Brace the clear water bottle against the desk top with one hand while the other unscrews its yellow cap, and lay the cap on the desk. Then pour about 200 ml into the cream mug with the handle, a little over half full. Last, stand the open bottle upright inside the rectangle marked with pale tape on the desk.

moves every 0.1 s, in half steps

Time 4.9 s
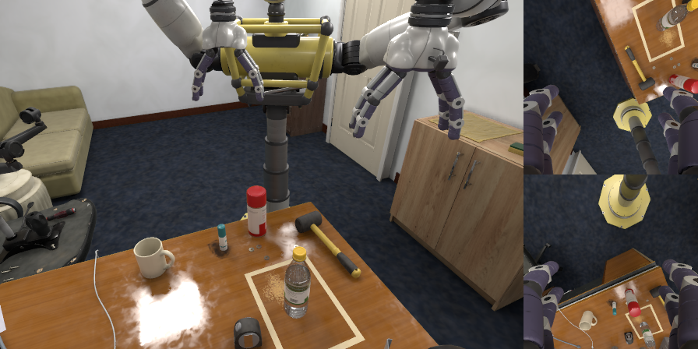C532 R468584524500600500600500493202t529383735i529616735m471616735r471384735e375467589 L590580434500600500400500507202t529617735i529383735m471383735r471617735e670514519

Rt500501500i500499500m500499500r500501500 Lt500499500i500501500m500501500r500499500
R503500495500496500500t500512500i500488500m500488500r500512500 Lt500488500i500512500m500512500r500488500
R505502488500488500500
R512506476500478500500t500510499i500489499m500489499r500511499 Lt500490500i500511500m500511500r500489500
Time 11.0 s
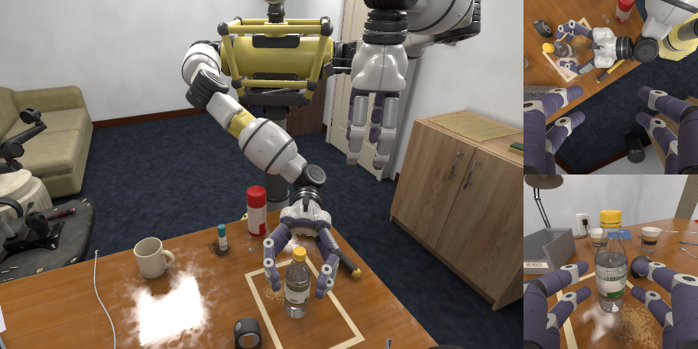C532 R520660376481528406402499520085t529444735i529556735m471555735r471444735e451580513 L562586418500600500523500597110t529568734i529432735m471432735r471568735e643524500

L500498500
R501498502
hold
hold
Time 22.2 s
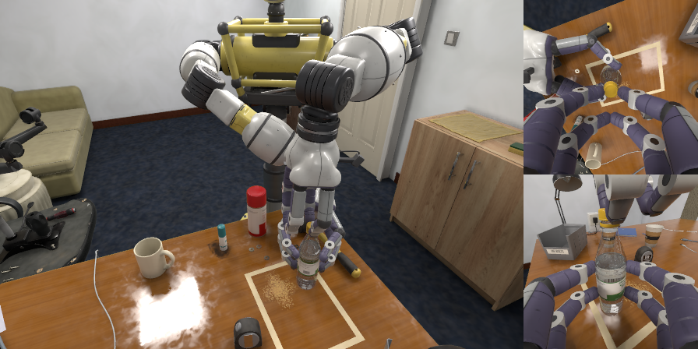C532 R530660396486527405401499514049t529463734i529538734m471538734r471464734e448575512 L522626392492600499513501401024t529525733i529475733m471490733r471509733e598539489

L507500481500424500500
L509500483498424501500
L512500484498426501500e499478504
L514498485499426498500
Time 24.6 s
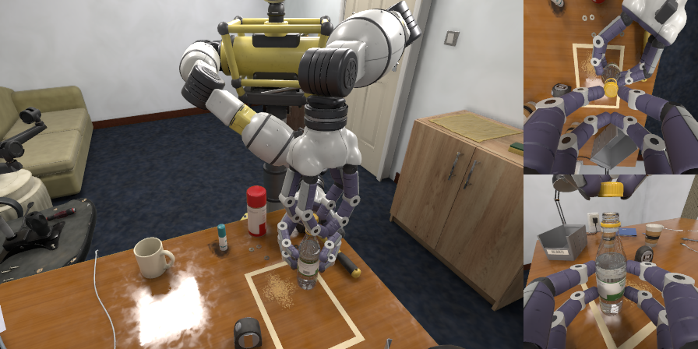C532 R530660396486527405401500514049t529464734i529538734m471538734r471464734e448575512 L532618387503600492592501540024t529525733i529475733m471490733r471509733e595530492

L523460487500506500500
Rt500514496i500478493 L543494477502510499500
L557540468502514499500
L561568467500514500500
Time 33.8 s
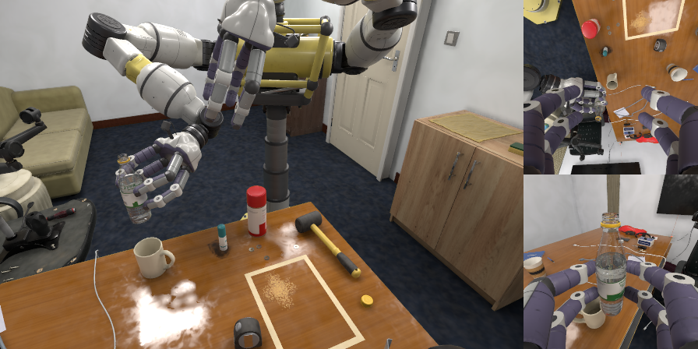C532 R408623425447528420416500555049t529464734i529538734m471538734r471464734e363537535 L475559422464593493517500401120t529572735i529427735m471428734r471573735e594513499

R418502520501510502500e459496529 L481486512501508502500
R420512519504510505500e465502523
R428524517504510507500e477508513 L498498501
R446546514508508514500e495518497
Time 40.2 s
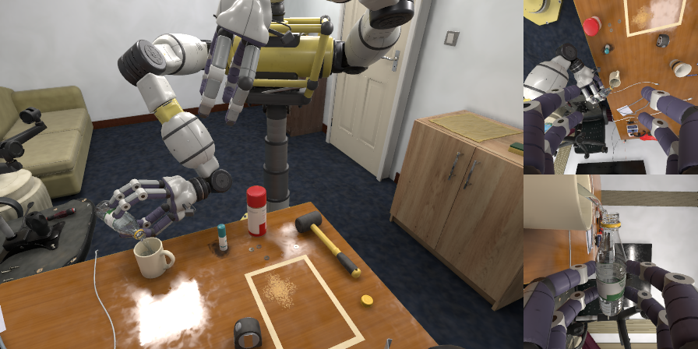C532 R390650429420499440502400498049t529464734i529538734m471538734r471463734e398556516 L473558423463593494515500401120t529572735i529427735m471428734r471573735e592512499

hold
hold
hold
hold
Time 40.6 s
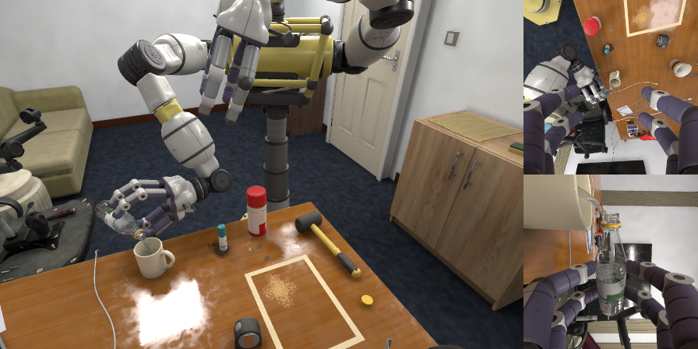C532 R390650429420499440502400498048t529464734i529538734m471538734r471463734e398556516 L473558423463593494515500401120t529572735i529427735m471428734r471573735e592512500

hold
hold
hold
hold
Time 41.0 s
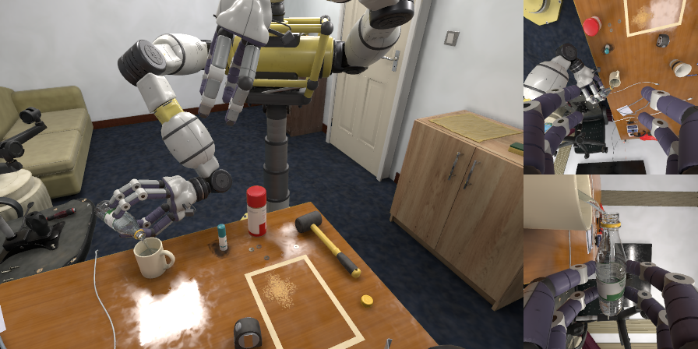C532 R390650429420499440502400498048t529464734i529538734m471538734r471463734e398556516 L473558423463593494515500401120t529572735i529427735m471428734r471573735e592512500

hold
hold
hold
hold
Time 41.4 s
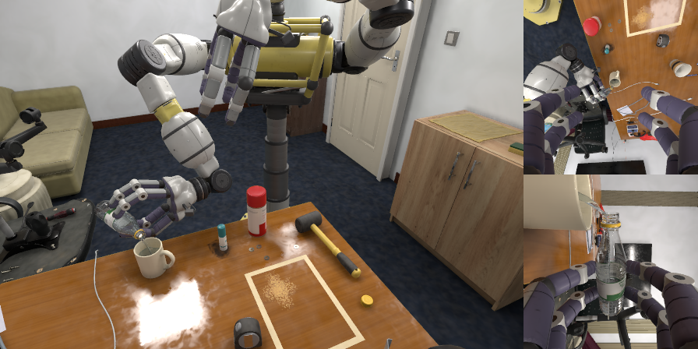C532 R390650429420499440502400498048t529464734i529538734m471538734r471463734e398556516 L473558423463593494515500401120t529572735i529427735m471428734r471573735e592512500

hold
hold
hold
hold
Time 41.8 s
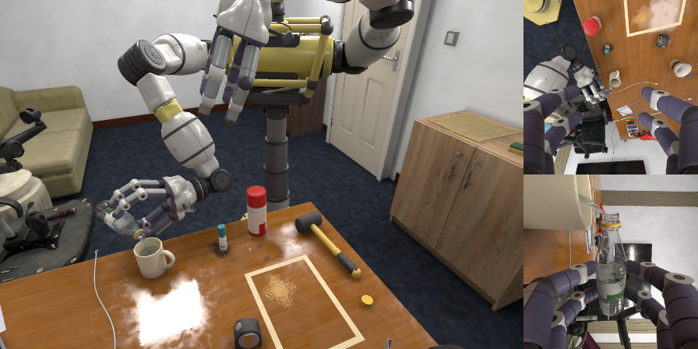C532 R390650429420499440502400498048t529464734i529538734m471538734r471463734e398556516 L473558423463593494515500401120t529572735i529427735m471428734r471573735e592512500

hold
hold
R500508500494500495500
R502514499490500488500
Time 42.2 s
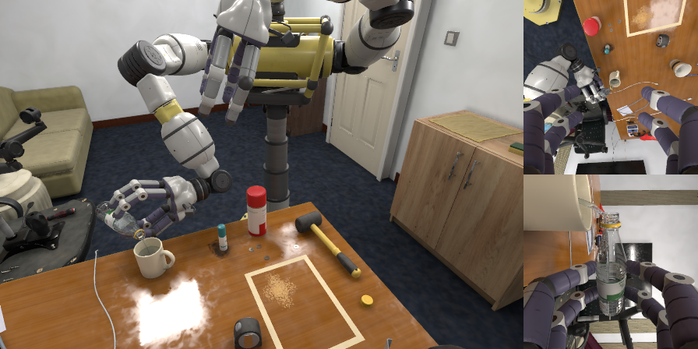C532 R390652429420500440500400501048t529464734i529538734m471538734r471463734e398556516 L473557423463593494515500401120t529572735i529427735m471428734r471573735e592512499

R504518499487500483500
R505514496484500480500
R507510494483500478500
R507506494483500478500
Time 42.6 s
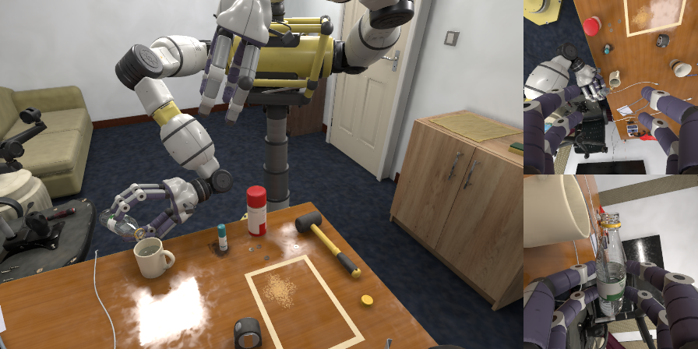C532 R391655428420505441485402512048t529464734i529538734m471538734r471463734e395559516 L473558423463593494515500401120t529572735i529427735m471428734r471573735e592512500

R505500496486500481500
R502498499490498486500
R498498501490498486500
R495500504487498483500
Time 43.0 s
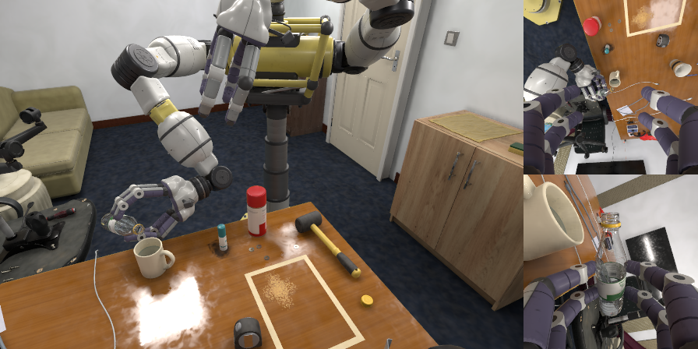C532 R392655428421509440473406521048t529464734i529538734m471538734r471463734e390559517 L473558423463593494515500401120t529572735i529427735m471428734r471573735e592512499

R490500507483500478500
R486498508480500475500
R486498510479500473500
R484500511479500473500
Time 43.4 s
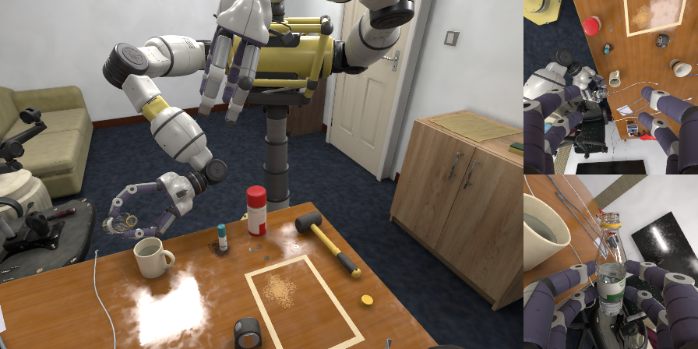C532 R389655430423516438456417534048t529464734i529538734m471538734r471463734e381559521 L473558423463593494515500401120t529572735i529427735m471428734r471573735e592512499

R484500511479500473500
R484500511477500473500
R488500508477500473500
R492500507477500473500
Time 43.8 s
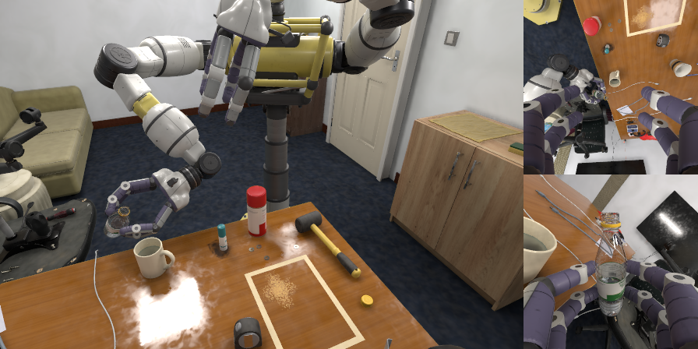C532 R387656431427521435441434546048t529464734i529538734m471538734r471463734e371560525 L473558423463593494515500401120t529572735i529427735m471428734r471573735e592512499

R495496504477500473500
R497496503479498473500
R498488501479498473500
R498480501477500473500
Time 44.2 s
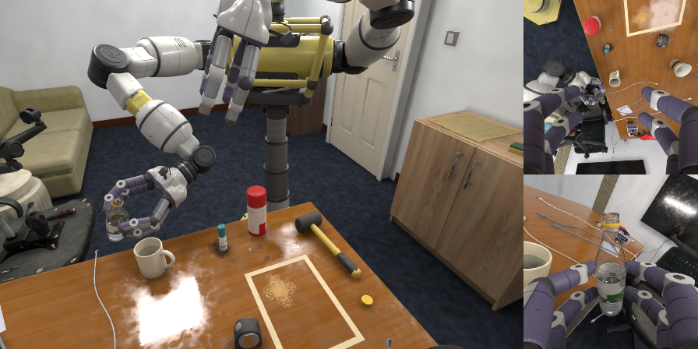C532 R386654432432525431429455554048t529464734i529538734m471538734r471463734e361561531 L473558423463593494515500401120t529572735i529427735m471428734r471573735e592512499

R499462498477500473500
R503444497480500475500
R505422496481500477500
R507412496483500478500
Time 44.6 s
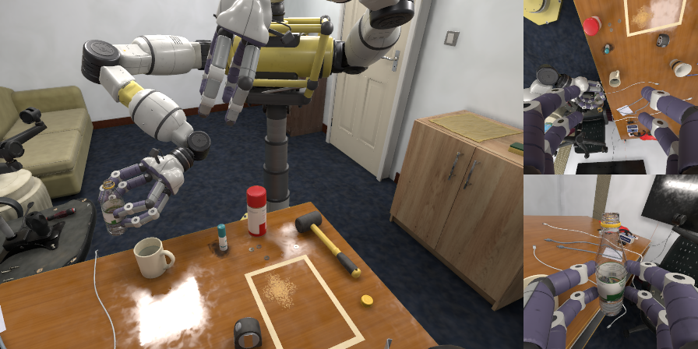C532 R388642431436527428423478560048t529464734i529538734m471538734r471463734e353558537 L473557423463593494515500401120t529572735i529427735m471428734r471573735e592512499

R510408493483498478500
R514408490484498480500
R528422488485498484500
R544432479486496488500e506474500
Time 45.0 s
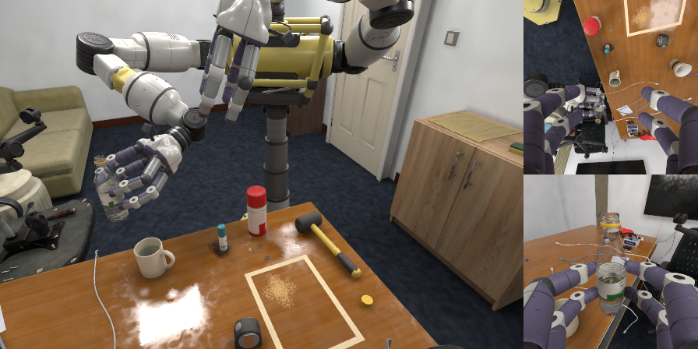C532 R392624429442528424420496560048t529464734i529538734m471538734r471463734e346552543 L473557423463593494515500401120t529572735i529427735m471428734r471573735e592512499

R565456472491494492500e528482481
R577476471495492497500e541492469
R579492470498490501500e544496466
R573498472498490501500
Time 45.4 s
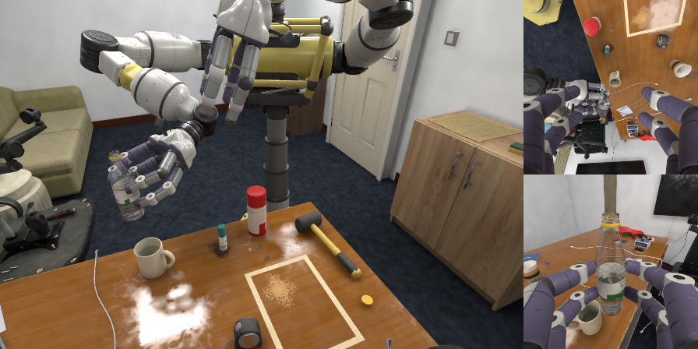C532 R407620422447528420417499555048t529464734i529538734m471538734r471463734e354549538 L473558423463593494515500401120t529572735i529427735m471428734r471573735e591513500

R560498478498492501500
R545500484500494500500
R521500492500496500500
R506500498
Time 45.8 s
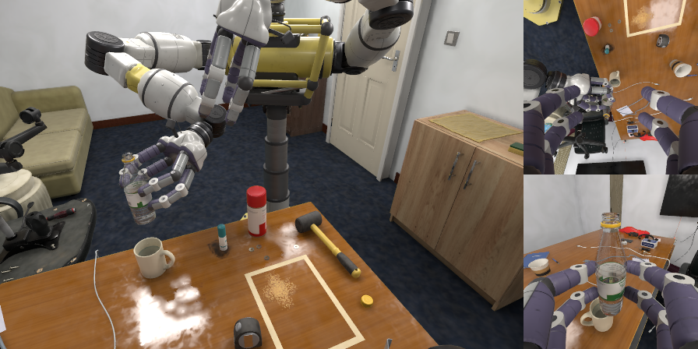C532 R415620419449528419415500553048t529464734i529538734m471538734r471463734e360550533 L473558423463593494515500401120t529572735i529427735m471428734r471573735e591512500

hold
hold
R500500500500498500500
hold
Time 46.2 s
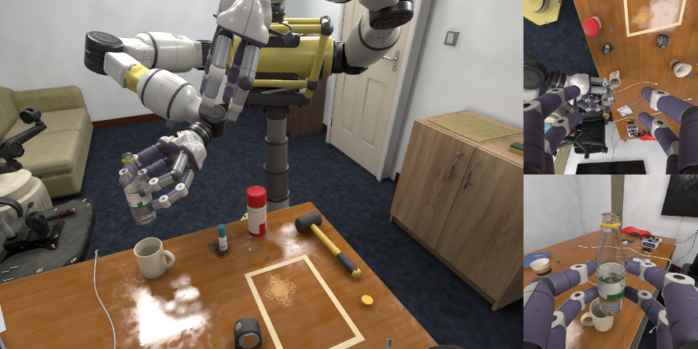C532 R415620419450528418415500552048t529464734i529538734m471538734r471463734e359550534 L473558423463593494515500401120t529572735i529427735m471428734r471573735e592512500

R513498496500498500500
R532498488500496500500
R554500480500494500500
R569500473500492500500
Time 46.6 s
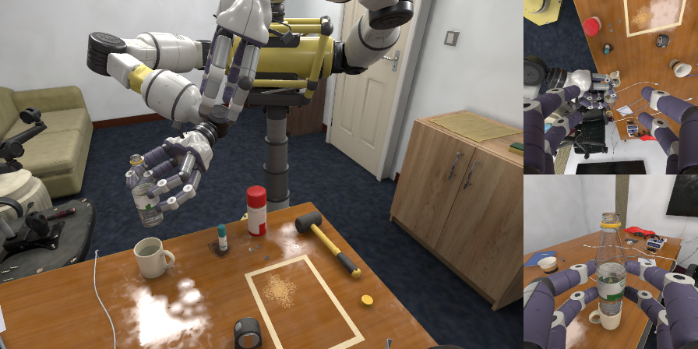C532 R423620416452528417413500550048t529464734i529538734m471538734r471463734e363550531 L473558423463593494515500401120t529572735i529427735m471428734r471573735e592512500

R581498470498490501500e555500469
R586496468498490501500e556496471
R588498468500488500500
R588498468500488500500
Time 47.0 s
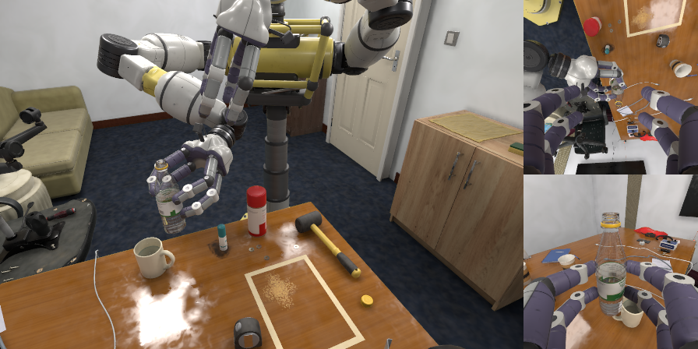C532 R441620409458528414410499544048t529464734i529538734m471538734r471463734e375551525 L473558423463593494515500401120t529572735i529427735m471428734r471573735e591513500

R585498469499488498500
R586498468499488498500
R588498468500486500500
R588498468498486501500e554504480
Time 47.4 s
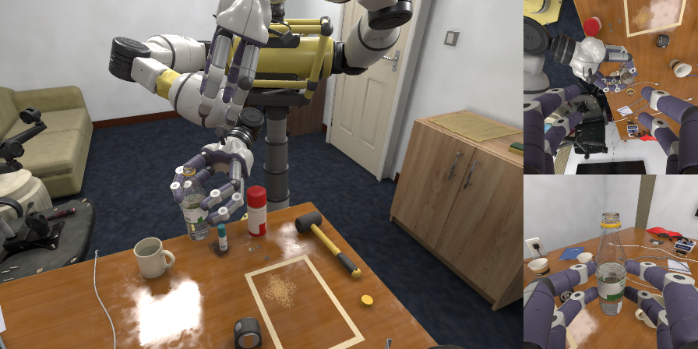C532 R459620402464528411407499538048t529464734i529538734m471538734r471463734e387553520 L473558423463593494515500401120t529572735i529427735m471428734r471573735e591513500

R585498469498488499500e555502482
R585498469499488498500
R586500468500486500500
R588498468500486500500
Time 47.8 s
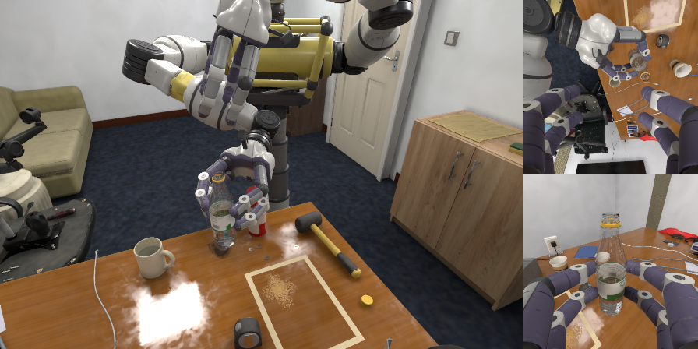C532 R477620395470528409405499531048t529464734i529538734m471538734r471463734e399554516 L473558423463593494515500401120t529572735i529427735m471428734r471573735e591512500

R588498468498486499500e559494489
R586496468498486499500e569472492
R585496469500486500500e567480493
R586496468500486500500e563492494
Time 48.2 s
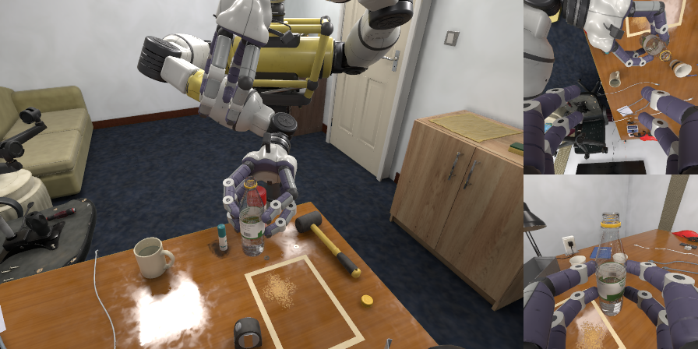C532 R495620388477528407403499524048t529464734i529538734m471538734r471463734e414552513 L473557423463593494515500401120t529572735i529427735m471428734r471573735e591512500

R586500468502488499500e557510494
R583500469499488498500e553514495
R583506469499486498500
R577518471498486499500
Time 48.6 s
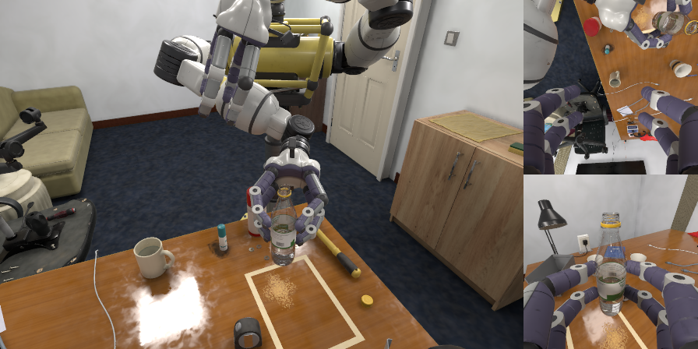C532 R513621382484528405401500517048t529464734i529538734m471538734r471463734e427555512 L473558423463593494515500401120t529572735i529427735m471428734r471573735e591513500

R562538477498490501500
R545560483500492500500
R524576491
R508588498
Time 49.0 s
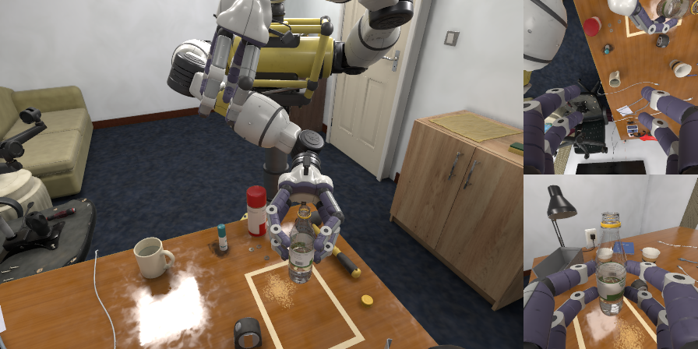C532 R521634378487529405401499514048t529464734i529538734m471538734r471463734e437564511 L473558423463593494515500401120t529572735i529427735m471428734r471573735e591513500

R500594500498496499500
R498590501
R498580501
R499566502
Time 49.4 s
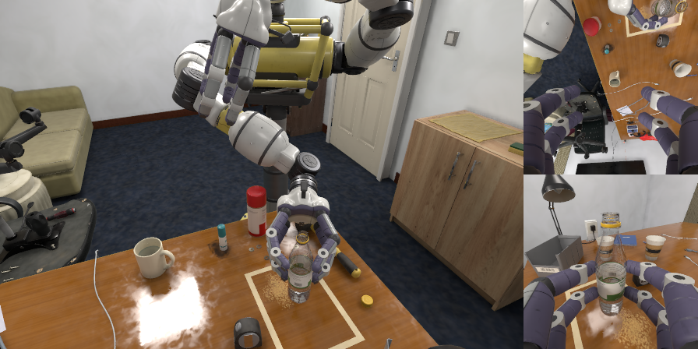C532 R522652378488527405401500513048t529464734i529538734m471538734r471463734e439577511 L473558423463593494515500401120t529572735i529427735m471428734r471573735e592513500

R499552502
R498536501e509516502
R498526501
R500518500
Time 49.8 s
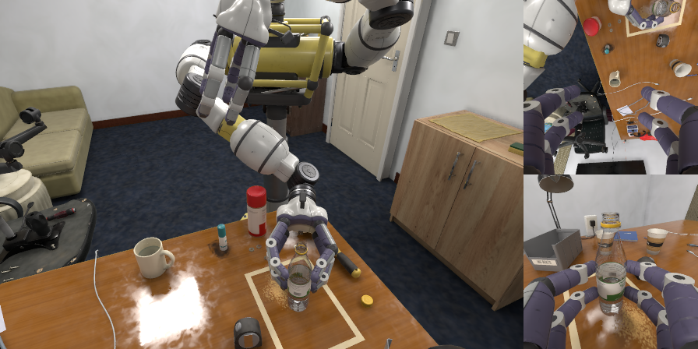C532 R521659378488527404401500512048t529464734i529538734m471538734r471463734e441582512 L473557423463593494515500401120t529572735i529427735m471428734r471573735e592512500

R501512502
R500504500
hold
hold
